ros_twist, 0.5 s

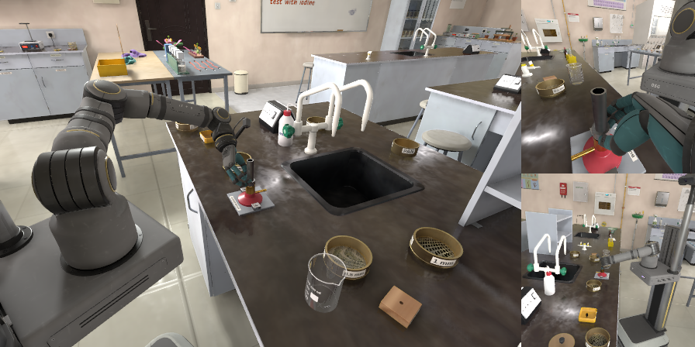R 447 -53 75, 23 -67 -71, -95 -32 0, 15, tips 6 26 103, 22 53 104, 4 55 105. Camera -61 -490 503, 68 52 -52, 62 -78 2

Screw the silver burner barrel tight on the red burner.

twist: {linear: {x: 0.001, y: -0.006, z: 0.000}, angular: {x: 0.00, y: 0.00, z: 0.51}}
gripper: {position: 0.024}
thumb: {thumb_x: -0.018, thumb_y: -0.038, thumb_z: 0.006}
index: {index_x: 0.004, index_y: 0.023, index_z: 0.005}
middle: {middle_x: -0.003, middle_y: 0.025, middle_z: 0.006}
